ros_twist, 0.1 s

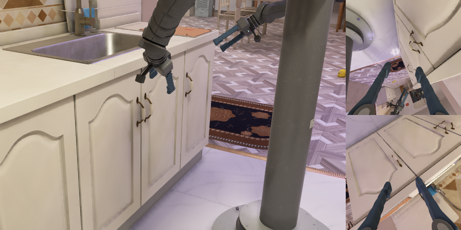R 489 -215 765, 66 43 -62, -13 88 46, 73. L 364 327 720, 39 -60 -70, 89 6 45, 75. Camera -571 1369 1124, 60 -71 -36, -76 -65 3

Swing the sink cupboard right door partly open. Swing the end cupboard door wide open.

right_twist: {linear: {x: 0.024, y: 0.049, z: -0.118}, angular: {x: 1.04, y: 0.75, z: -1.26}}
right_gripper: {position: 0.054}
left_twist: {linear: {x: 0.028, y: -0.078, z: -0.108}, angular: {x: 0.85, y: -0.75, z: -0.87}}
left_gripper: {position: 0.054}
